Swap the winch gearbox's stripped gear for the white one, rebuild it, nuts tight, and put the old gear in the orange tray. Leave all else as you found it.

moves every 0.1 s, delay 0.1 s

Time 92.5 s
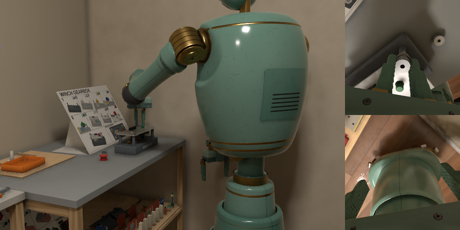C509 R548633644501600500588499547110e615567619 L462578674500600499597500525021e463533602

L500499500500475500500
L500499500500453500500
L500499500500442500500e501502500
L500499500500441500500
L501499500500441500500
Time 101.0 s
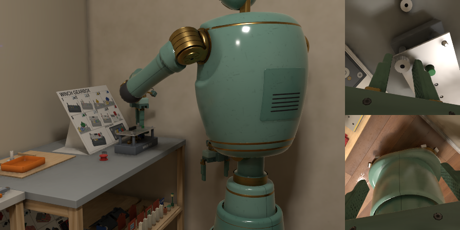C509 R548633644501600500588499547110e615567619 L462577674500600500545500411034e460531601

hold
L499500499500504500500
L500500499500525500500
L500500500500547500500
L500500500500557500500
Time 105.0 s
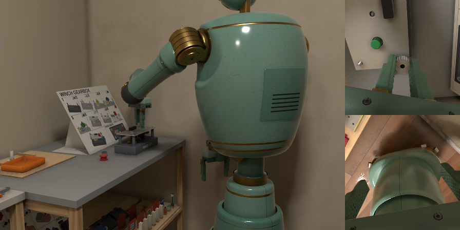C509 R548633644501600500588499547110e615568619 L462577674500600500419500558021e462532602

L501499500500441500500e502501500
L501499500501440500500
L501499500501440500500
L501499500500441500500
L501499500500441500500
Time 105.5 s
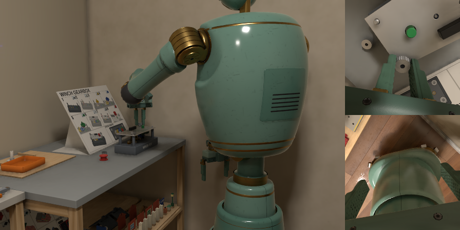C509 R548633644501600500588499547110e615568619 L462577674500600500412500452021e461532602

L501499500501440500500
L501499500501440500500
L501499500500441500500e500500499
L501499500500441499500
L501499500501445500500
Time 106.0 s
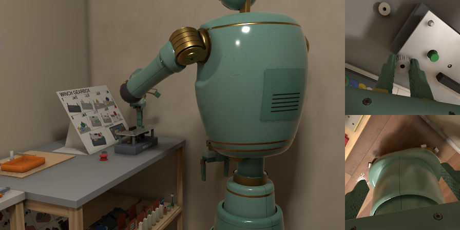C509 R548633644501600500588499547110e615568619 L462577674500600499516499401021e460531602

L501499500501465500500
hold
L501499500500498500500
hold
hold
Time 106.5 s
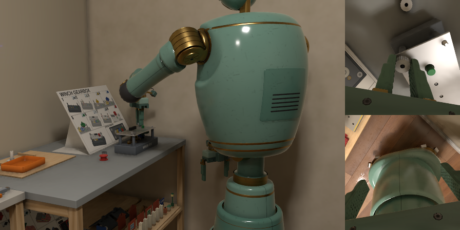C509 R548633644501600500588499547110e615568619 L462577674500600500546500411021e460530602

L501499500500501500513
hold
hold
hold
L500500499500504500500
L500500499500524500500
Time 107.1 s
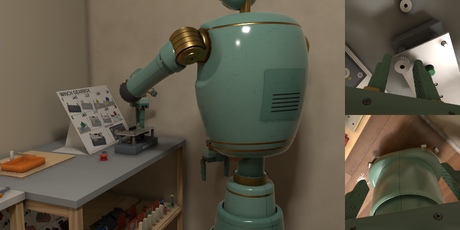C509 R548633644501600500588499547110e615568619 L462577674500600500544500410034e460530602

L500499500500547500500
L500499500500557500500
L500499500500559500500e503504500
L500500499500560500500
L501500499500560500500
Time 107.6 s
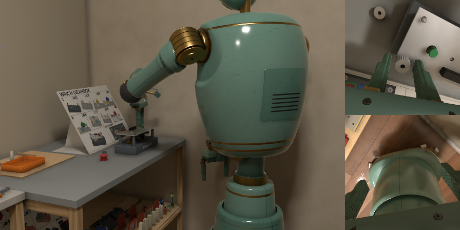C509 R548633644501600500588499547110e615568619 L462577674500600500467500406034e461531602

L500499500500559500500
L500499500500559500500
L500500500500559500500
L500500500500559500500
L500500500500559501500e504503501
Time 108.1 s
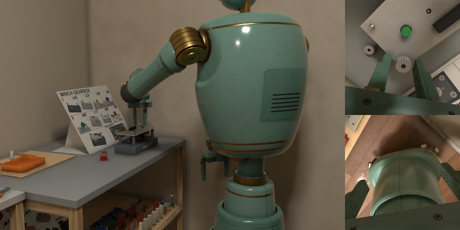C509 R548633644501600500588499547110e615568619 L462577674501600500401501489034e461532602

L500499500500559501500
L501499499500559500500
L500500499500560500500
L500500500500560500500
L500500500500559500500
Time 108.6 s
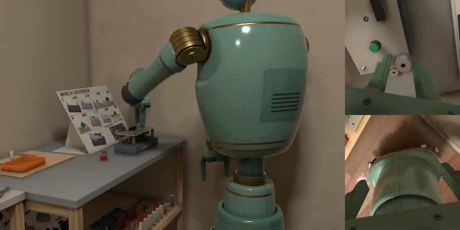C509 R548633644501600500588499547110e615568619 L462577674500600500447500585034e462532602

L501499500500559500500e503503500
L500499499500559500500
L500500500500559500500
L500500500501559500500
L501499500501559500500
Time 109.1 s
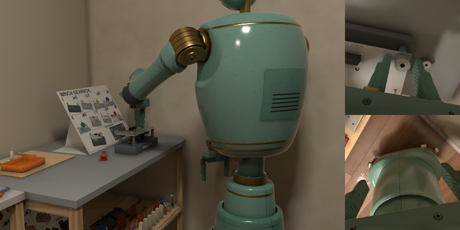C509 R548633644501600500588499547110e615568619 L462577674500600499553500585034e463533602

L500499499500559500500
L500499500500560500500
L500500500500560500500
L500500500500559500500e503503500
L500499500500555500500
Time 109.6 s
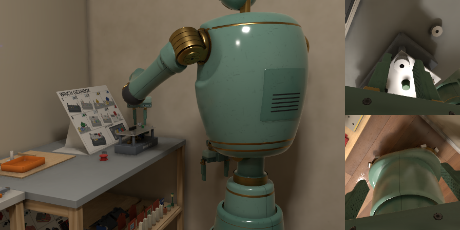C509 R548633644501600500588499547110e615568619 L462577674500600500599500489034e462533602

L501499500500534500500
L500499499500512500500
L500500499
hold
hold
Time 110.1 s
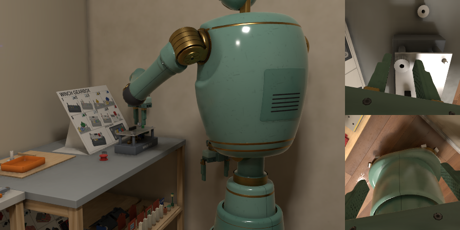C509 R548633644501600500588499547110e615568619 L462577674500600499580499440034e463534602

hold
L500499500501500500466
hold
L500500499500500500500
hold
L500500499500487500500
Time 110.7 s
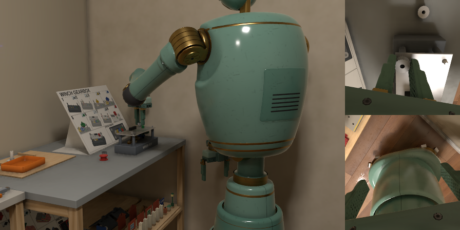C509 R548633644501600500588499547110e615568619 L462577674500600500580500440021e463534602

L500500499500463500500
L500500499499446500500
L501500499500441500500
L501500499500441500500e501501500
L501500499500441500500
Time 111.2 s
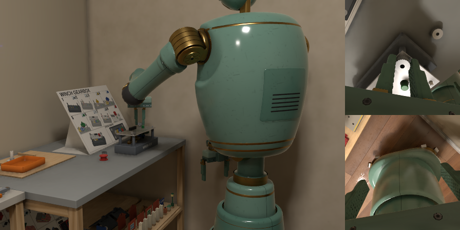C509 R548633644501600500588499547110e615568619 L462577674500600500596500528021e463533602

L501500499500441500500
L501500499500441499500
L501500499500440499500
L501500499500440500500e501500501
L501499500500441500500
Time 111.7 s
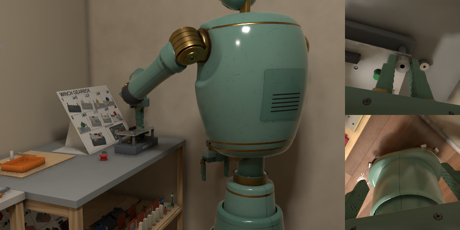C509 R548633644501600500588499547110e615568619 L462577674500600500527500596021e462533602

L501499500500441499500
L501499500500441499500
L501499500500441500500
L501499500500440500500e500501500
L501499500500440500500
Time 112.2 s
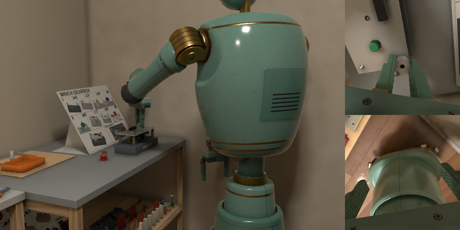C509 R548633644501600500588499547110e615567619 L462577674500600500426500567021e461532602

L501499500500441500500
L501499500501441500500
L501499500501441500500
L501499500500441500500e501500500
L501499500500440500500
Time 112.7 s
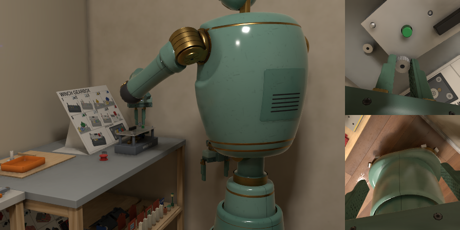C509 R548633644501600500588499547110e615568619 L462577674500600500407500462021e461531602

L501499500501440500500
L500499500501441500500
L500499500500441500500
L500498500500441499500
L501497500500441500500e499499500
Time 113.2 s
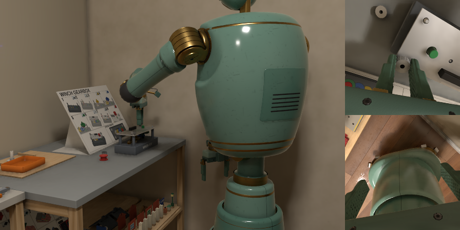C509 R548633644501600500588499547110e615568619 L462576674500600500494500400021e460530602

L500497500500454500500
L500499500500478500500
L500499499500494500500
hold
hold
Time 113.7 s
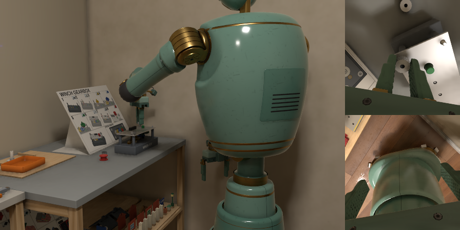C509 R548633644501600500588499547110e615568619 L462576674500600500546500411021e460530602

L499488500500503500500
L496477500500507500500
L481474499500515500500
L466479499500522500500
L459493499500526500500
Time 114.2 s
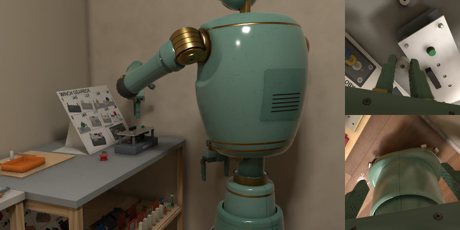C509 R548633644501600500588499547110e615568619 L456567674500600500530500405021e457526602

L461510499500527501500
L476530499500527501500
L492545500501527501500
L499551500501527501500
L500549500501526501500
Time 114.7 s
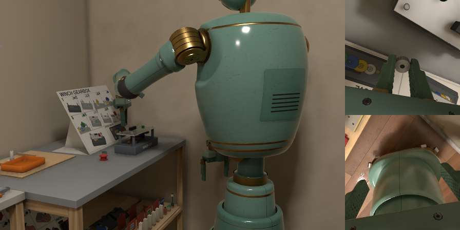C509 R548633644501600500588499547110e615568619 L443580673501600499480500402021e458527603

L501542500501518501500
L501533500501508501500
L501523500500503500500
L501514499
hold
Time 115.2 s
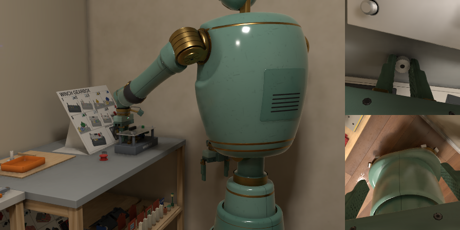C509 R548633644501600500588499547110e615568619 L443598673501600499459500409021e463532605

L500501500
L500500500
hold
L500500499500500501513
hold
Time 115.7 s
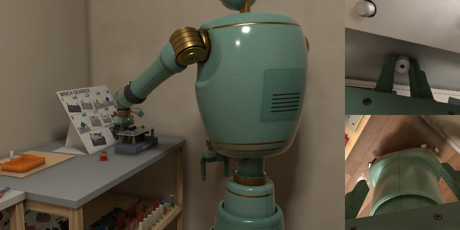C509 R548633644501600500588499547110e615568619 L443599673500600500459500409022e464532605

hold
hold
L501497500
L501488500500502500500
L500478500500507499500
L500473500500525499500
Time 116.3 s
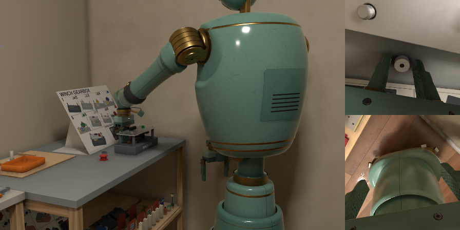C509 R548633644501600500588499547110e615568619 L443597673500600500458500409034e463532604

L500474500500543500500
L501475500500552500500
L500475499500553500500
L500475500500553500500
L501475500499553500500
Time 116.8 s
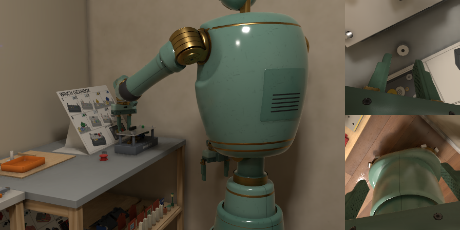C509 R548633644501600500588499547110e615568619 L443583673500600501407500463034e459529602

L501475498499553500500
L501476495500553500500
L504482488500552500500
L506488482500552500500
L508495478499553500500
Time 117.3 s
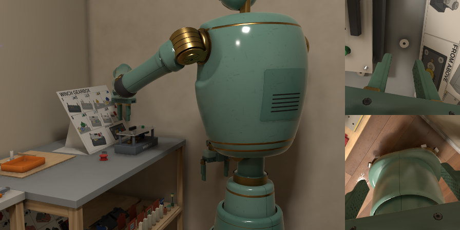C509 R548633644501600500588499547110e615568619 L444571671500600500419500558034e455526599

L508500476499553500500
L508502476499553500500
L508502476500553500500e496510478
L509502476500553500500e498511478
L509502475499553500500e498510478
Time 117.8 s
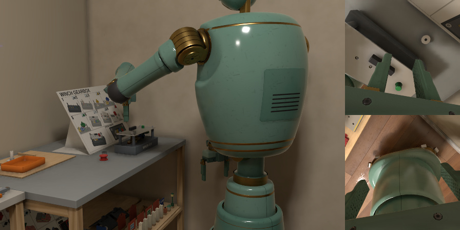C509 R548633644501600500588499547110e615568619 L448570659500600501506499600034e451530587

L508502475499553500500e499509479
L507502476499552499500e499509479
L508501476499552499500e500509480
L508501476499553500500e500507479
L508502476500553500500e496501477
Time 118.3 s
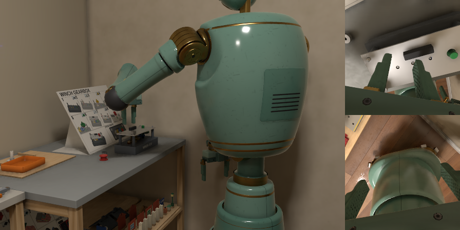C509 R548633644501600500588499547110e615568619 L452571645500600500587500549034e450535575

L508502476500553500500e497501477
L509502476499553500500e501505479
L508501476499553500500e505508480
L508502477499552500500e507510480
L507503479499547500500e508510482
